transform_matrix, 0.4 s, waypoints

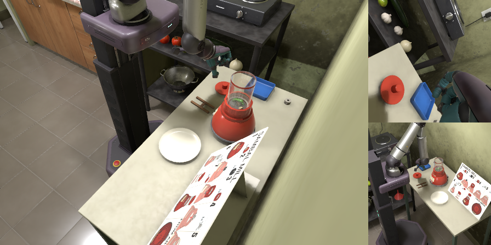R 359 147 170, 37 17 -92, -24 97 8, 28, tips 16 17 107, 16 77 108, 7 43 74, -10 40 66, -21 39 60. Base. Camera 738 -569 803, -40 51 -77, 79 62 0
matrix: -0.898 -0.243 0.366 0.359 -0.193 0.967 0.167 0.147 -0.394 0.079 -0.916 0.170; gripper: 0.028; thumb: 0.016 0.017 0.107; index: 0.016 0.077 0.108; middle: 0.007 0.043 0.074; ring: -0.010 0.040 0.066; little: -0.021 0.039 0.060
base: 0.000 0.000 0.000

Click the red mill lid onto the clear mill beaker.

matrix: -0.877 -0.259 0.405 0.335 -0.237 0.966 0.107 0.230 -0.419 -0.002 -0.908 0.059; thumb: 0.015 0.017 0.107; little: -0.022 0.039 0.059
